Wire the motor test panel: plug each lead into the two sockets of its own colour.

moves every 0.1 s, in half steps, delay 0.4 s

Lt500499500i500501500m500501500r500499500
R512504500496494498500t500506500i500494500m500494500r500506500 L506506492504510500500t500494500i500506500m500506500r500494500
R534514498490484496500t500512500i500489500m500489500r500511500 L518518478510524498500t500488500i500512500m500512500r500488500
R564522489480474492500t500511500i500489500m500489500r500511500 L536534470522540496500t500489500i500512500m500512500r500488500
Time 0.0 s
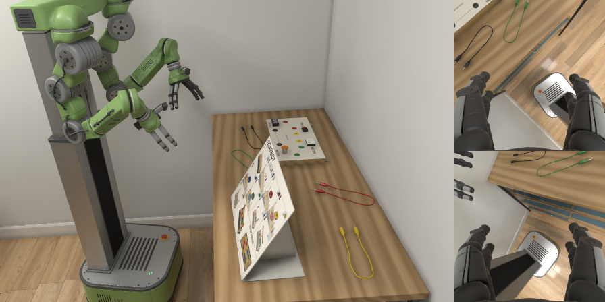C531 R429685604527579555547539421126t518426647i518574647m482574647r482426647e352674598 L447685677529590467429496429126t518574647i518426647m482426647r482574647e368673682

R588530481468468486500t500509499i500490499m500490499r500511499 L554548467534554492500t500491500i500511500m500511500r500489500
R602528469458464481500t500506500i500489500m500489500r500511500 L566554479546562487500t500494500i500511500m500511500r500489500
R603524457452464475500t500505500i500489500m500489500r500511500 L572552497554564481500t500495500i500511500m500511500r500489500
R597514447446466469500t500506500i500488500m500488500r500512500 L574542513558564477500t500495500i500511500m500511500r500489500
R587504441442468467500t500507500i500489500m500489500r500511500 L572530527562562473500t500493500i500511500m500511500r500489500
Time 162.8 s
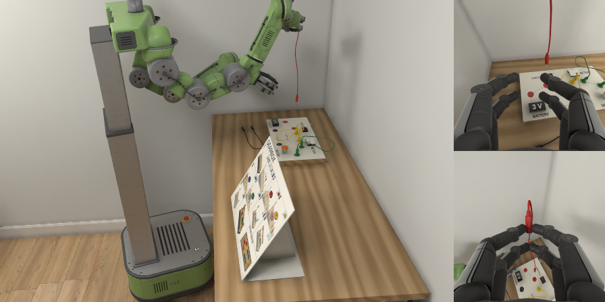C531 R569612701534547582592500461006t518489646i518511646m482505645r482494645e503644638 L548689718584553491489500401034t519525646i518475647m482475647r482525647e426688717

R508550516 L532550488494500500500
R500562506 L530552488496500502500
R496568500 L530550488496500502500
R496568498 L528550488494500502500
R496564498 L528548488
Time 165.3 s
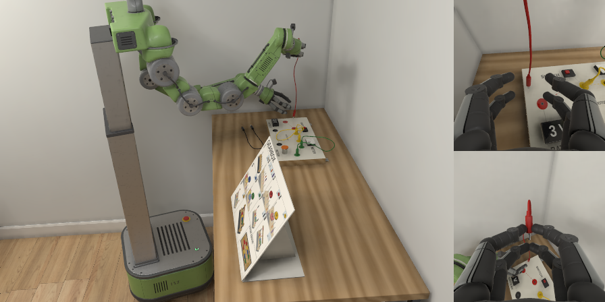C531 R572642705534547582592500461006t518489645i518511646m482505645r482494645e496665639 L566717723584553490489499401050t519533646i518467647m482467647r482533647e436692719

L514498498500500502500t500496500i500504500m500505500r500495500
L530498498498500506500t500490500i500510500m500510500r500490500
L542498495498500508500t500495499i500508498m500508498r500492498
L544498493498500508500t500481494i500527490m500527490r500473490
L536498496t500497500i500502500m500503500r500497500
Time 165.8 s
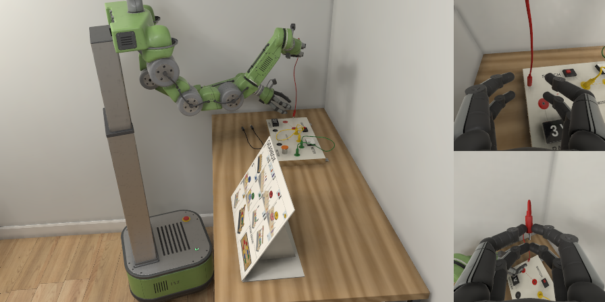C531 R572642705534547582592500461006t518489645i518511646m482505645r482494645e496665639 L566717723584554490489500401050t519533646i518467647m482467647r482533647e436692719

L524498498t500492498i500511497m500511497r500489497
L512498498t500506503i500491505m500490505r500510505
Lr500507503
Lm500492503
Lt500499501i500501501m500501501r500499501
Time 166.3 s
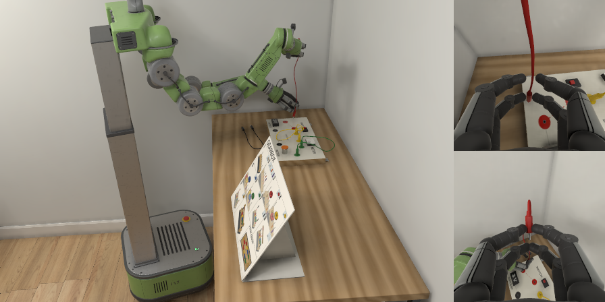C531 R572642705534547581592500461006t518489645i518511646m482505645r482494645e496665639 L577718722581558490489498401018t519518644i518485643m482485643r482515643e448686720

Lt500496500i500505500m500505500r500495500
Lt500495500
Lt500495500i500505500m500506500r500494500
Lt500495500i500505500m500505500r500495500
Lt500495500i500505500m500505500r500495500
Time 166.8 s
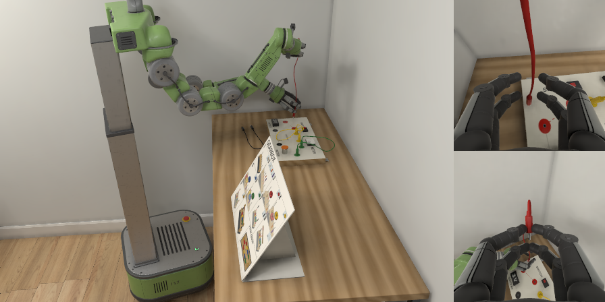C531 R572642705534547582592500461006t518489645i518511646m482505645r482494645e496665639 L578718722581558490489498401026t519521647i518480647m482479647r482521647e450685720

Lt500495500i500505500m500505500r500495500
Lt500498500i500501500m500502500r500498500
Lt500490496i500515494m500515494r500485494
Lt500498500i500502500m500502500r500498500
Lt500493497i500511495m500512495r500488495
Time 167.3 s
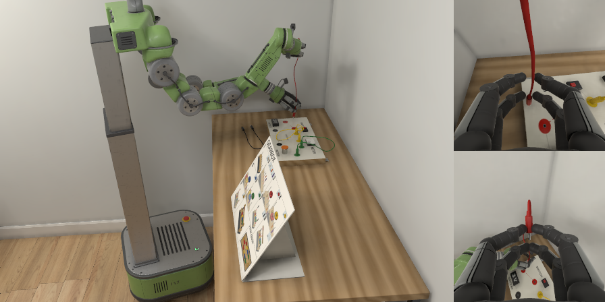C531 R572642705534547582592500461006t518489645i518511646m482505645r482494645e496665639 L578718722581558490489498401010t519513646i518487647m482487647r482513647e450685720

Lt500485492i500521488m500525486r500475486
Lt500502501i500496501m500499500r500501500
Lt500503502i500495503m500499501
Lm500499501
Lr500500501
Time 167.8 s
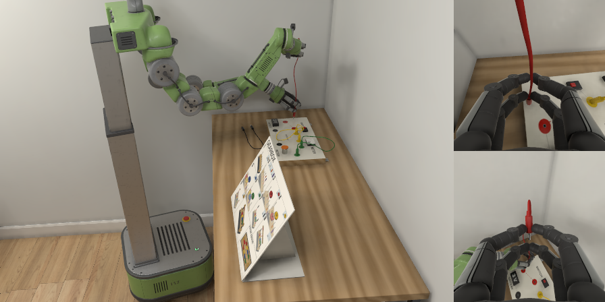C531 R572642705534547582592500461006t518489645i518511646m482505645r482494645e496665639 L578718722581558490489498401000t519507645i518495644m482491646r482509646e450685720

Li500499500
Lr500499500
hold
hold
Lm500501499
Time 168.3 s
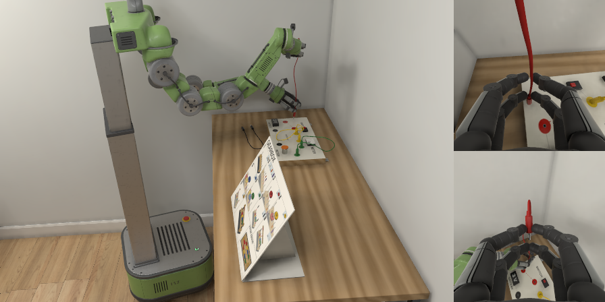C531 R572642705534547582592500461006t518489645i518511646m482505645r482494645e496665639 L578718722581558490489498401003t519510647i518491647m482490647r482511647e450685720

hold
Lr500499499
hold
hold
Lm500502500
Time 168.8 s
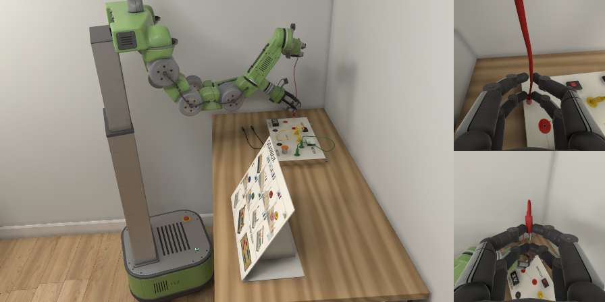C531 R572642705534547582592500461006t518489645i518511646m482505645r482494645e496665639 L578718722581558490489498401003t519510647i518490647m482490647r482510647e450685720

R498498498 L498496500r500498500
R498494492 L498488500
R502490484 L496476490
R504484472 L492462462502504500500m500502499
R506480464 L489456434
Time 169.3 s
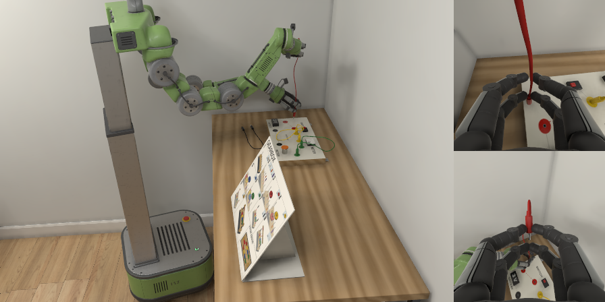C531 R572642705534547582592500461006t518489645i518511646m482505645r482494645e496665639 L578718722581558490489498401003t519510647i518490647m482490647r482510646e450685720

R508476460500498500500 L489456416502500496500r500498499
R508476462 L489462414502496494500
R506480468 L493470424502492494500
R504486478 L495478442502492494500
R502490486 L498488462500494494500m500502499
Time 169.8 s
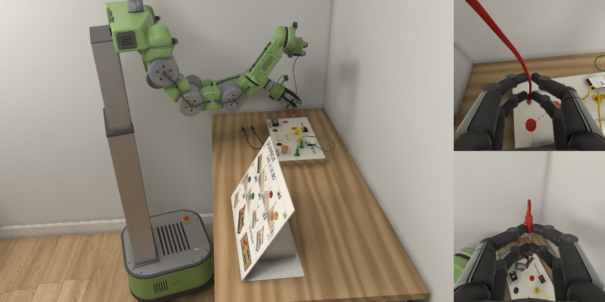C531 R573638699534547582592500462006t518489645i518511646m482505645r482494645e497663636 L576710712581558489487499401003t519510647i518490647m482490647r482510647e449684718

R500492492 L498494480498496496500
R498496498500502498500 L498496492
Re514512504 L498498498500500498500e504510500
R496500502500500500500
hold
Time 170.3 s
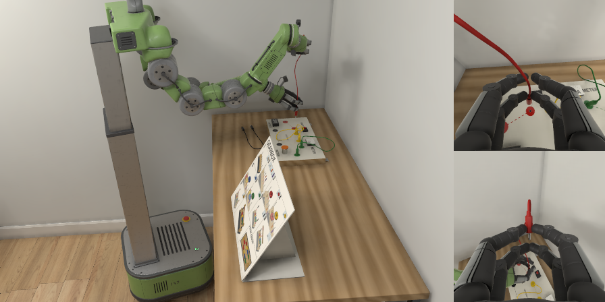C531 R575635692533547582593501462006t518489645i518511646m482505645r482494645e500659632 L576704696584553494493500400003t519510647i518490647m482490647r482510647e447684710

Re508504502 Lm500502499e502496500
R496496500
hold
hold
R498502500 L496500502r500497499
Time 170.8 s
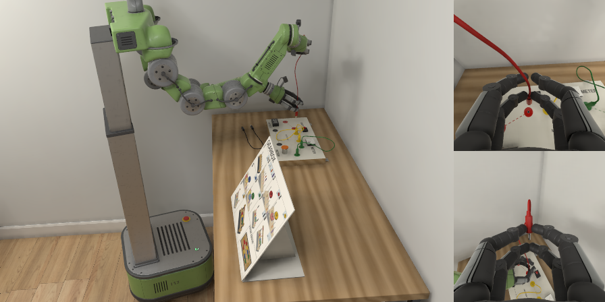C531 R575635692534547582592500462006t518489645i518511646m482505645r482494645e500660632 L576704695585553495493500400003t519510647i518490647m482490647r482510647e447686709

R498518500 L492520502500500498500
R496534500 L486540502500500496500
R496538502 L484548502500500494500
R496534502 L484542502500500492500
R496528502 L490530502
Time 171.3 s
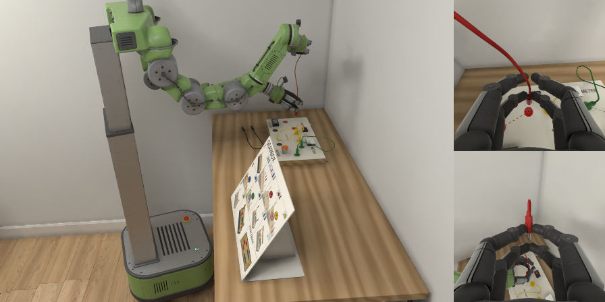C531 R575634692534547582592500462006t518489645i518511646m482505645r482494645e501660632 L575704696585553495493500400003t519510647i518490647m482490647r482510647e447685710

R498518500 L496524500m500503499
R498512500 L502516500r500498499
R498510500 L502514500
R496512502 L500512500
R496512502 L498512500
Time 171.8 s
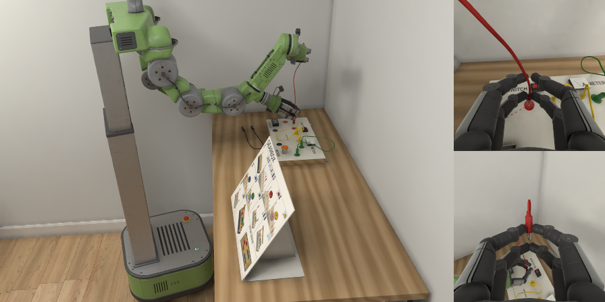C531 R575644692534547582592500462006t518489645i518511646m482505645r482494645e498667632 L573715696587549495494501400003t519510647i518490647m482490647r482509647e442690710

L496508500
hold
hold
hold
hold
